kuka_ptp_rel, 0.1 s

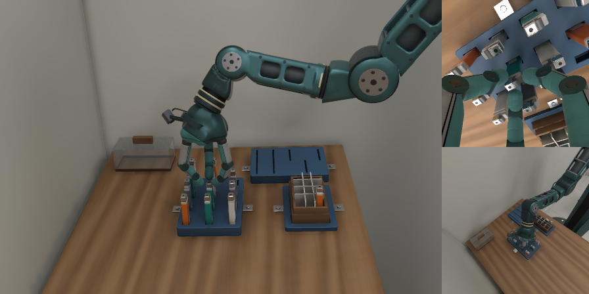R joints -38 29 73 25 -70 141, 456 353 92, 0 0 -100, -25 -97 0, 21, tips 0 -19 152, 16 9 152, -16 10 152. Torso joints 732. Base. Camera -398 1017 686, 69 -57 -44, -66 -75 -6

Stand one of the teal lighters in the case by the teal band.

PTP_REL {A1 -0.04, A2 -0.07, A3 -0.22, A4 0.02, A5 0.27, A6 -0.09}
GRIP(12.8)
SET_thumb({thumb_x 0.0, thumb_y 1.0, thumb_z 0.0})
SET_index({index_x -1.1, index_y -1.0, index_z 0.0})
SET_middle({middle_x 1.1, middle_y -0.6, middle_z 0.0})
